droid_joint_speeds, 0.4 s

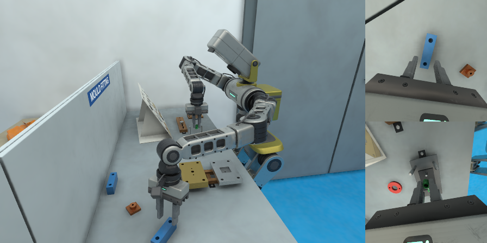R joints 118 9 -104 110 -66 73 4, 314 27 113, 0 -1 -100, -100 1 0, 16. L joints 97 59 -102 47 -89 82 -141, 515 576 67, 9 13 -99, 78 -62 -1, 42. Torso joints 357. Base. Camera 524 1054 568, -12 -92 -38, -99 14 -3

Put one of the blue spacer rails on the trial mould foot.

[-0.10, -0.05, -0.11, 0.02, -0.14, -0.11, 0.06, 1.00, 0.00, 0.00, 0.00, 0.00, 0.00, 0.00, 0.00, 0.62, 0.000, 0.000, 0.000, 0.000]
